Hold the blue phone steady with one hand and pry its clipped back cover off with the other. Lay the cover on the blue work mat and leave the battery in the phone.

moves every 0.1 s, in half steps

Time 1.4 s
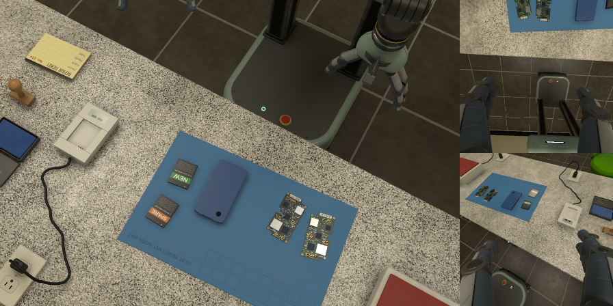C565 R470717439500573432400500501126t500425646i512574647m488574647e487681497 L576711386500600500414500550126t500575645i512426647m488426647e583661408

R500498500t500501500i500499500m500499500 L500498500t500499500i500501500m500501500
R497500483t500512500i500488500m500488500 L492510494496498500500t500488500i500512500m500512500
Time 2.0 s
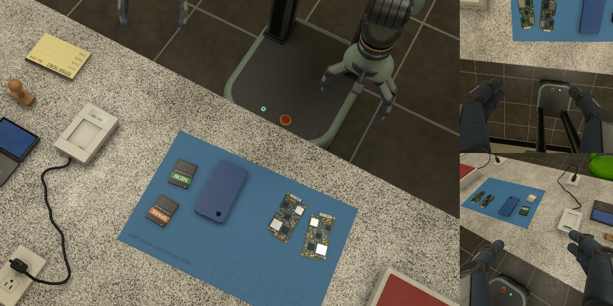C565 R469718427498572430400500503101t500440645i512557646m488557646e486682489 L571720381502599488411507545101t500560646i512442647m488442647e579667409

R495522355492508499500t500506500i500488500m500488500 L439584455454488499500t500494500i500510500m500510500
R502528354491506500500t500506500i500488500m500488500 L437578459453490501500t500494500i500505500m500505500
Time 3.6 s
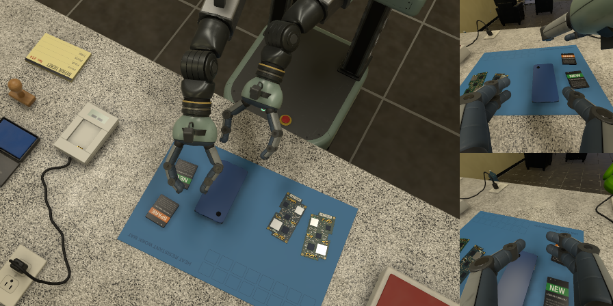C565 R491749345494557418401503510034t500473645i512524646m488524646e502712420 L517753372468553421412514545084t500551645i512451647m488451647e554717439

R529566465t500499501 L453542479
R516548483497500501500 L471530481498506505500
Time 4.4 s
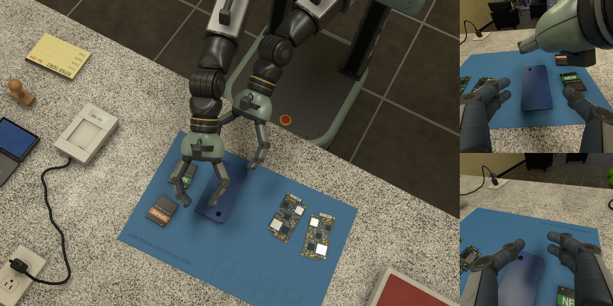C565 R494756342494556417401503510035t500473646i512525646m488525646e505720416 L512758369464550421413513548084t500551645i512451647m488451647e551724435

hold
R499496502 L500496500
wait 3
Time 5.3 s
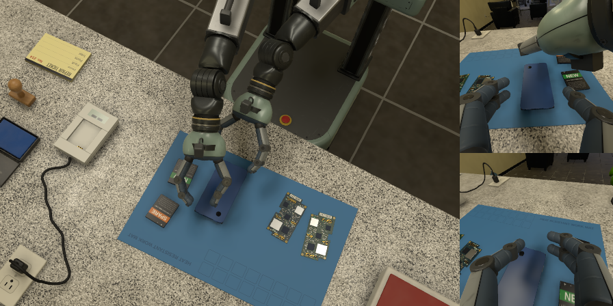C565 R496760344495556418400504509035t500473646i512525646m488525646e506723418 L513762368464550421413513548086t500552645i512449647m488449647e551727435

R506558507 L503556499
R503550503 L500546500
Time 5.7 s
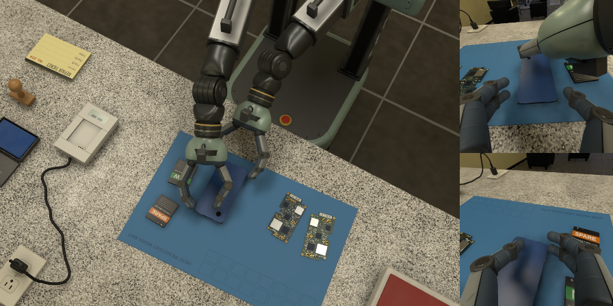C565 R496768344495556418400504508035t500473646i512525646m488525646e506730418 L513770368464550421413512548087t500552645i512449647m488449647e551733434

R500514500 L500514500
L502506501500498500500
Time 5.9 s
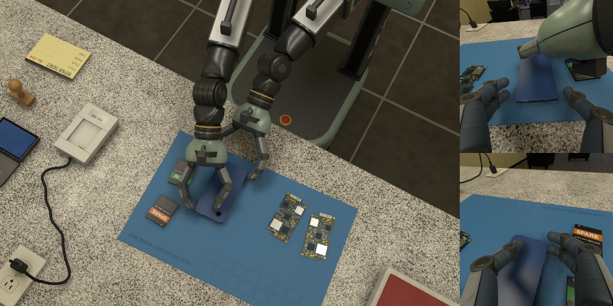C565 R496770344495556417400504508035t500473646i512525646m488525646e506731418 L513772368464550421413512548087t500552645i512449647m488449647e551735434

hold
Rm500501501
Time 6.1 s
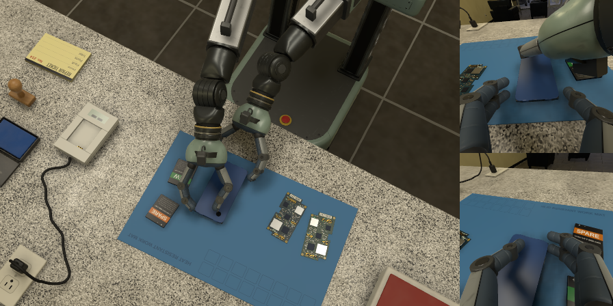C565 R496770344495556418400504508035t500473646i512525646m488526646e506732418 L513772368464550421413513548087t500552645i512449647m488449647e551735434

hold
hold
R503500499 L500504500500500504500t500493500i500506500m500506500
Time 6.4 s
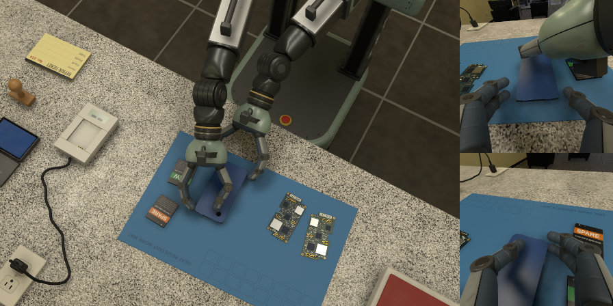C565 R496770344495556418400504508036t500473646i512525646m488527647e506732418 L513772368464550421413513547087t500552645i512449647m488449647e551735434

R504502500 L500508500503500508500t500487500i500512500m500512500
hold
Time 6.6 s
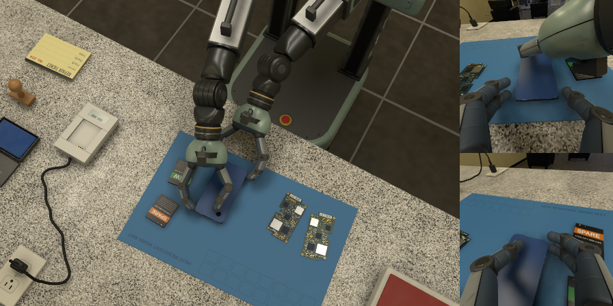C565 R497770344495556418400504508036t500473646i512525646m488527647e506732418 L513772368463550421413511547078t500548645i512453647m488453647e552736434

R504500500m500499499 Li500512500m500512500
R503500499 Lt500507500i500512500m500512500
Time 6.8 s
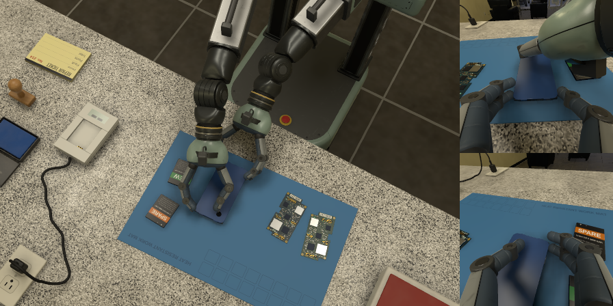C565 R497770344495556418400504508036t500473646i512525646m488527647e506732418 L513772368463550422413510548067t500542645i512460647m488456647e552736434

Lt500504500i500502500m500503500
R501500498 L500504500t500492499i500507498m500510499
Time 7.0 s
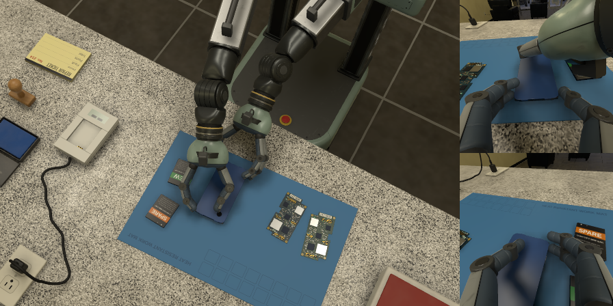C565 R497771344495556418400504508036t500473646i512525646m488527647e507732418 L513772368463550421413510548068t500546645i512466647m488457647e552736434

R501498498 Lt500475496i500516496m500522497
R503498497m500499500 Lt500471495i500520496m500525496
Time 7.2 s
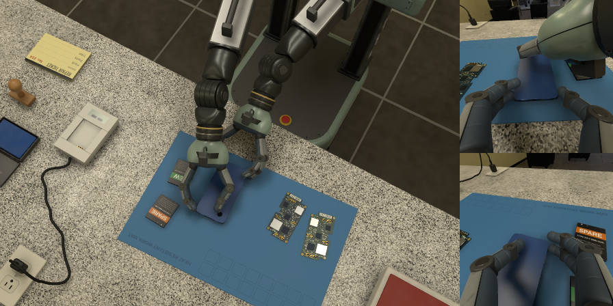C565 R497771344495556418400504508036t500473646i512525646m488526646e507732418 L513772368463549421413510548060t500540645i512470645m488457647e552736434

Lt500474494i500518496m500529495
R503498497 Lt500476494i500511497m500533494
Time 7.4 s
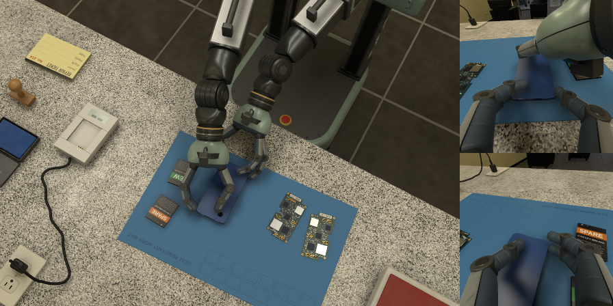C565 R498771344495556418400504508036t500473646i512525646m488526646e507732418 L513773368463549421413510548051t500537645i512483643m488456647e552736434

R503500497 Lt500476494i500507498m500532494
Lm500533494
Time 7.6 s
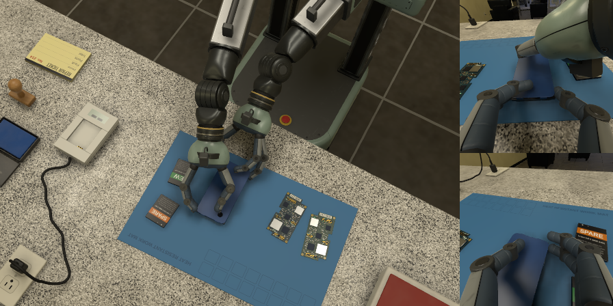C565 R498770344495556418400504508036t500473646i512525646m488527647e507732418 L513773368463549421413510548047t500535645i512488641m488456647e552736434

R503500499
hold
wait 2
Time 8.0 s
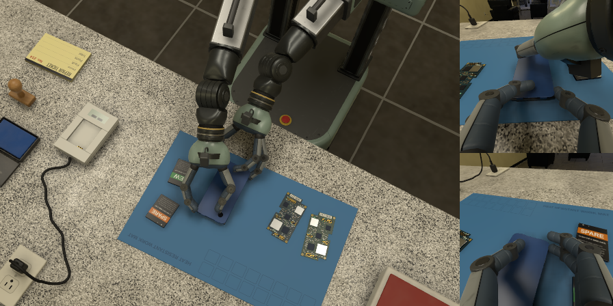C565 R498771344495556418400504508036t500473645i512525646m488527647e507732418 L513772368463549421413510548046t500535645i512490641m488456647e552736434

hold
Rm500498500
Rt500499500
hold
Rm500497500
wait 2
L497498501t500489498m500517499
Rm500497499 L494494504t500501500m500500501
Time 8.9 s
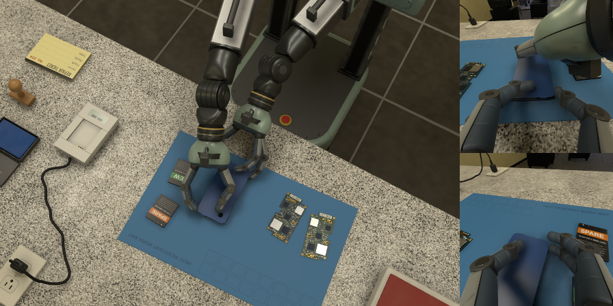C565 R498771344495556418400504508036t500473645i512525646m488527647e507732418 L513772368463550422412509547046t500535645i512489641m488455647e552736434

L492492508t500502500i500498500m500498500
R501494498 L493490510t500504500i500495501m500496500
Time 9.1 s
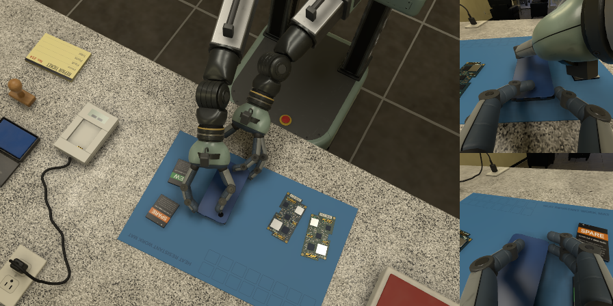C565 R498771344495556418400504508036t500473646i512525646m488526647e507732418 L513772369463550422412509547049t500537645i512489641m488453647e551735435

R500476500m500497499 L495490515t500510500i500481503m500491499
R500452500m500499500 L500492520t500520500i500463505m500479499
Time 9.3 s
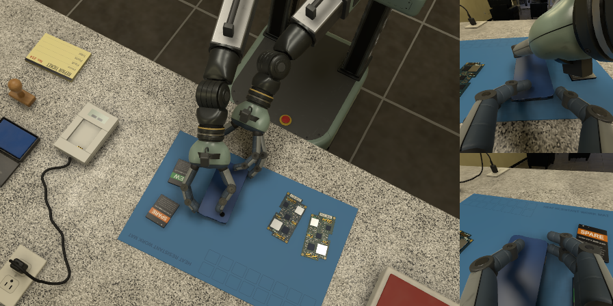C565 R498769343495556418400504508035t500473646i512525646m488525646e507732418 L512771370463550422412509547061t500542645i512480643m488449647e551735435

R499420502 L505494524t500517500i500466504m500482499
R495394502m500501500 L507496527t500511500i500473502m500492499
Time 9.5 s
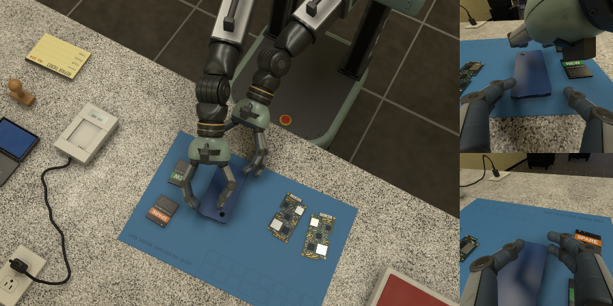C565 R498763343495556418400504508035t500473646i512525646m488525646e507727418 L512771372463550422412509547092t500554645i512456646m488435646e552734437

R469390506498504499500m500501500 L509498528i500486500m500504500
R440400511497508501500 L510498526i500492500m500509500
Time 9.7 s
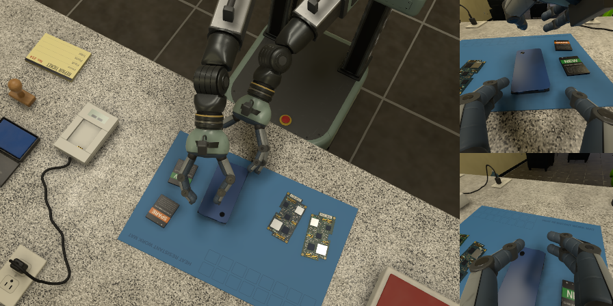C565 R496754344495556417400504509035t500473646i512525646m488525646e507720418 L513771374463550422412509548096t500556645i512448646m488438646e552734439

R409420518496512500500m500501500 Lm500508500
R391438524495516502500
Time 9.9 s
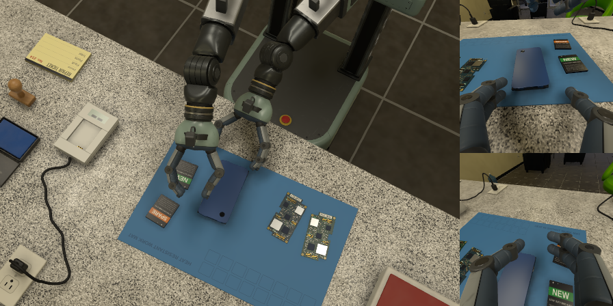C565 R489748345492555417401504512036t500473646i512525646m488525646e503715419 L514771375463550422412509548095t500556645i512446646m488443646e553734440

R380448529495518502500
R376454532495518502500
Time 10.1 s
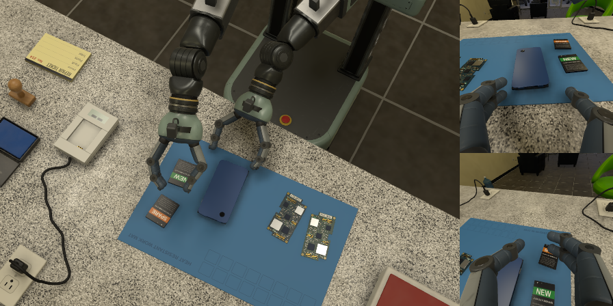C565 R479744347487554417402503517036t500473646i512525646m488526646e497712421 L514771375463550422412509548094t500556645i512446646m488444646e553734441

R374454536495518502500
R377456539495518502500
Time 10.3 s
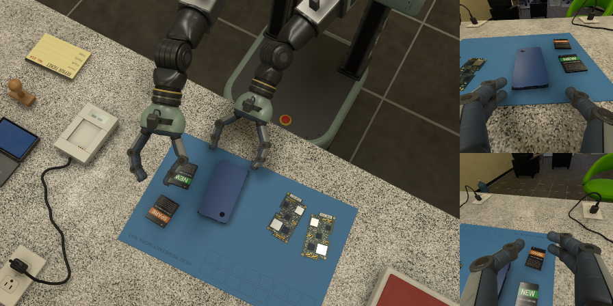C565 R469741350483553417402503522036t500473646i512525646m488526646e491709423 L514771375463550422412509548094t500556645i512446646m488444646e553734441

R391460539495516502500
R410466534495514502500
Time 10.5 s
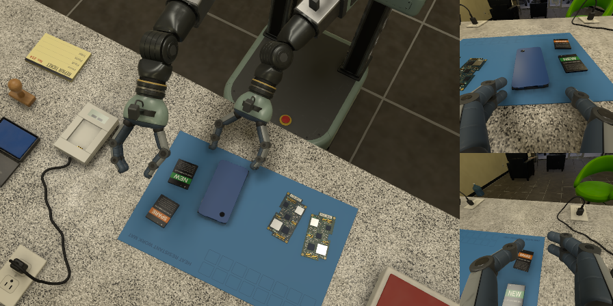C565 R460738353480552417403503526036t500473646i512525646m488526646e485707426 L514771375463550422412509548094t500556645i512446646m488444646e553734441

R441478524
R468488512
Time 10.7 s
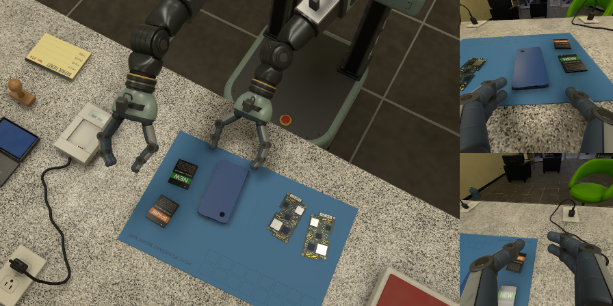C565 R456736355477551417404503528036t500473646i512525646m488526646e481706428 L514771375463550422412509548094t500556645i512446646m488444646e553734441

hold
hold
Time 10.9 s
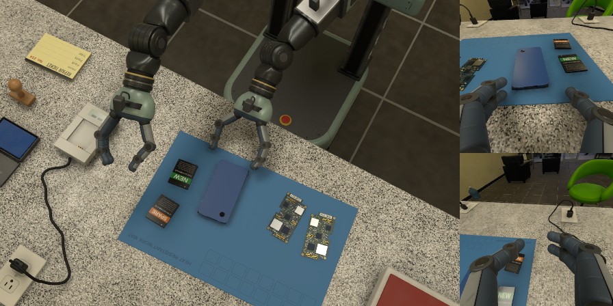C565 R455736355477551417404503529036t500473646i512525646m488526646e480706428 L514771375463550422412509548094t500556645i512446646m488444646e553734441

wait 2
L501498492498498499500t500496500i500503500m500505500
L499498482499494497500t500495501i500505501m500506501
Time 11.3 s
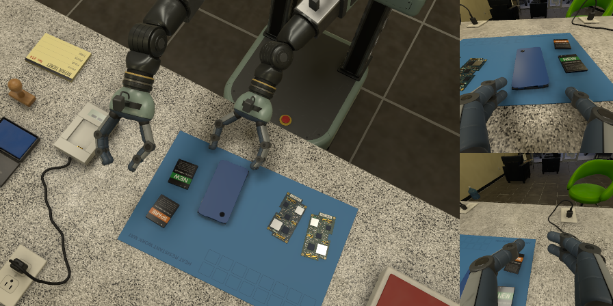C565 R455736355477551417404503529036t500473646i512525646m488526646e480706428 L514771375463550422412509547093t500556645i512446646m488445646e553734441

L498500471498492495500t500496500i500503500m500504500
L495500463498492495500t500494501i500506501m500506501
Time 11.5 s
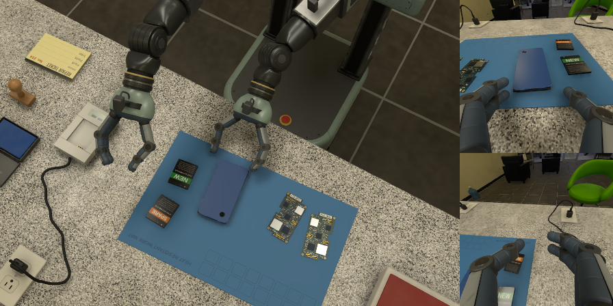C565 R455736355477551417404503529036t500473646i512525646m488526646e480706428 L514771373465550421412510546087t500552646i512449647m488449647e552734439

L492500459497492497500t500500499i500500499m500501500
L490500458499494497500t500497500i500504500m500504500
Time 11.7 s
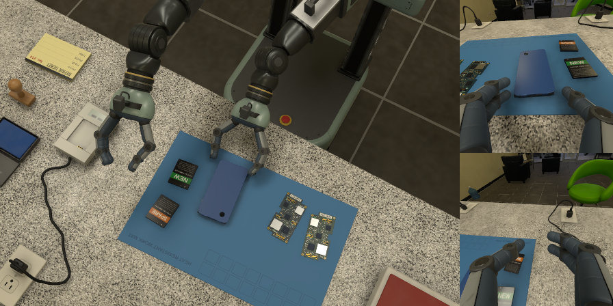C565 R455736355477551417404503529036t500473646i512525646m488526646e480706428 L513771370467550420411512544082t500550646i512451647m488451647e550734437

L490500463t500502500i500498500m500498500
L492500470i500498500
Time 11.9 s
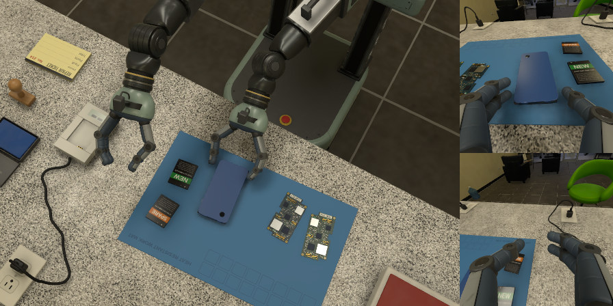C565 R455736355477551417404503529036t500473646i512525646m488526646e480706428 L512771367469550419410512542082t500550645i512451647m488452647e548735434

hold
hold
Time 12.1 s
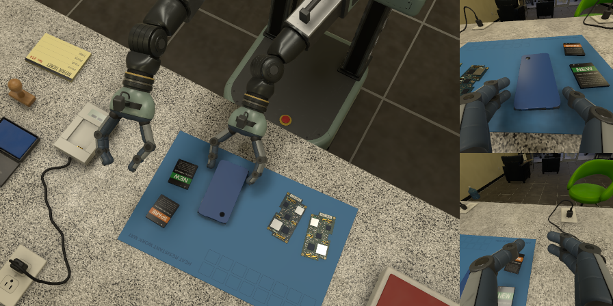C565 R455736355477551417404503529036t500473646i512525646m488526646e480706428 L512772365469550419410512542085t500552646i512450647m488450647e548735432

hold
hold
Lt500493500i500506500m500505500
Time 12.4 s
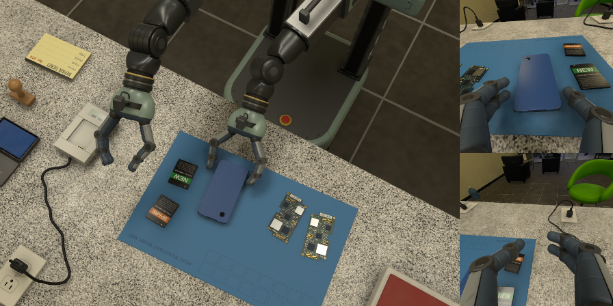C565 R455736355477551417404503529036t500473646i512525646m488526646e480706428 L512771365469550419410512542086t500552646i512449647m488449647e547735432

Lt500487500i500512500m500511500
Li500512500m500511500
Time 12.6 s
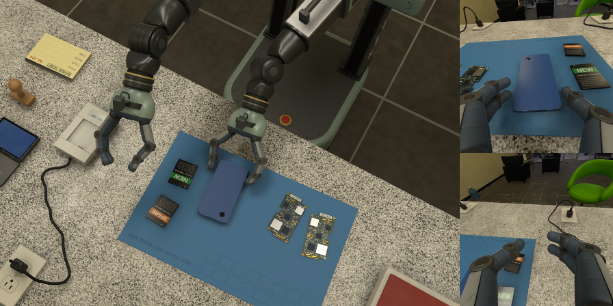C565 R455736355477551417404503529036t500473646i512525646m488526646e480706428 L512771365469550419410512542076t500546646i512454647m488453647e547735432

Li500512500m500512500
Lt500508500i500505500m500499500
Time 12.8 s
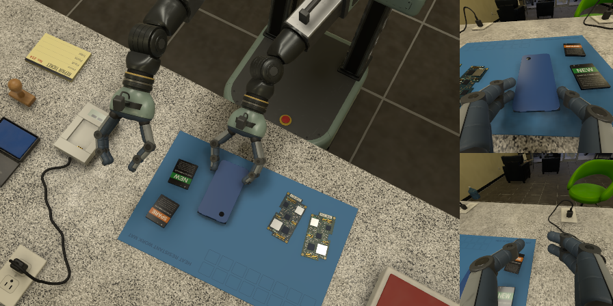C565 R455736355477551417404503529036t500473646i512525646m488526646e480706428 L512771365469550419410512542066t500542646i512461647m488457647e547735432

Li500505500
Lt500502500i500501500m500501500
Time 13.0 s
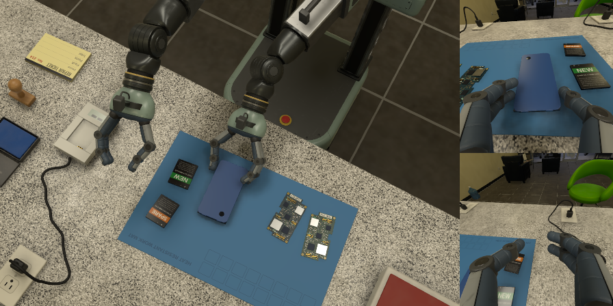C565 R455736355477551417404503529036t500473646i512525646m488526646e480706428 L512771365469550419410512542070t500547646i512463647m488457647e547735432

Lt500493499i500504499m500507499
Li500504499
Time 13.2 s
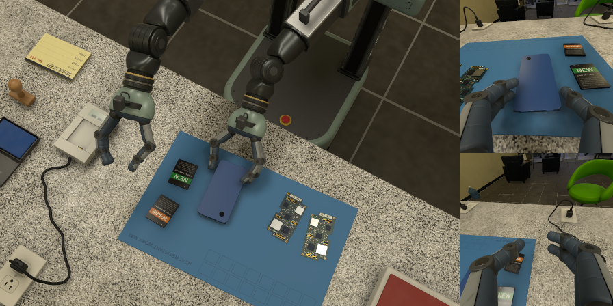C565 R455736355477551417404503529036t500473646i512525646m488526646e480706428 L512771365469550419410512542068t500546646i512465647m488458647e547735432

Lt500491500i500501500m500499500
Lt500499500i500501500m500502500
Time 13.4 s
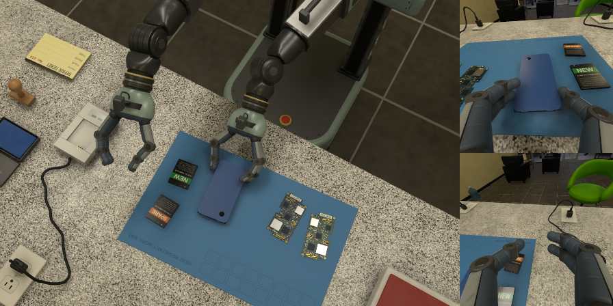C565 R455736355477551417404503529036t500473646i512525646m488526646e480706428 L512771365469550419410512542064t500543645i512467646m488458647e547735432

Lt500496500i500503500m500506500
Lm500510499
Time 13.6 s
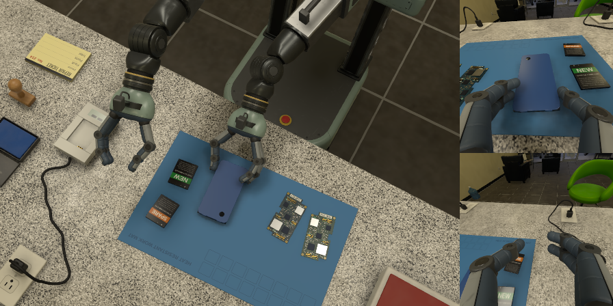C565 R455736355477551417404503529036t500473646i512525646m488526646e480706428 L512771365469550419410512542064t500543646i512467646m488458647e547735432

Lt500494499i500505499
hold
